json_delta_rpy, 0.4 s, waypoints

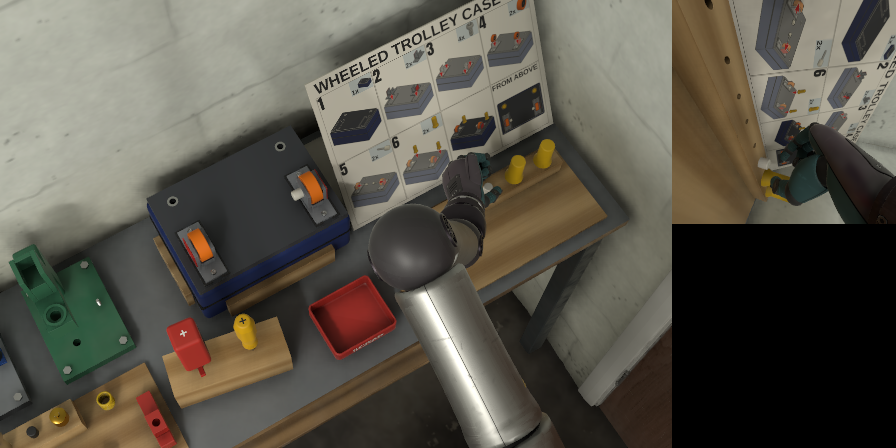R 634 -100 841, 28 -74 -61, 93 36 0, 15, tips 15 26 124, 15 68 125, 6 44 74, -10 40 66, -21 39 59. Base. Camera -82 262 2330, 42 -6 -91, -17 -99 -1

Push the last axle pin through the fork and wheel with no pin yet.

{"arm": {"position": {"x": 0.0, "y": 1.6, "z": -23.9}, "rotation": {"roll": 0.4, "pitch": 0.3, "yaw": 0.0}, "thumb": {"thumb_x": -0.1, "thumb_y": 0.1, "thumb_z": 0.0}, "index": {"index_x": -0.1, "index_y": -0.5, "index_z": -0.1}, "middle": {"middle_x": -0.1, "middle_y": 0.2, "middle_z": -0.2}, "ring": {"ring_x": -0.1, "ring_y": 0.5, "ring_z": -0.4}, "little": {"little_x": 0.3, "little_y": 0.2, "little_z": 0.3}}}
